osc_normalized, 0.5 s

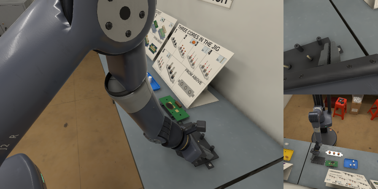R 637 -115 37, 66 -49 -57, -44 -87 23, 4. Base. Camera 288 -196 516, 46 62 -64, 82 -57 3

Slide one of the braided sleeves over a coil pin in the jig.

[-0.002, -0.004, 0.029, 0.000, 0.000, 0.000, 1.00, 0.000, 0.000, 0.000]
